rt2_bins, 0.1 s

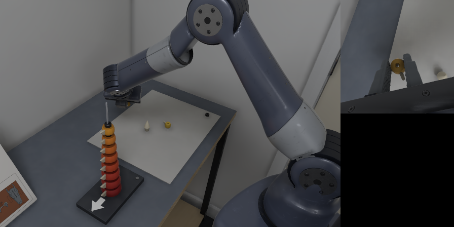R 649 127 98, 52 -41 -75, -64 -77 -1, 23. Base. Camera -69 516 661, 62 -51 -60, -58 -81 8

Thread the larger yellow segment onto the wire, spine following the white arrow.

0 119 136 144 128 128 120 253 128 128 128
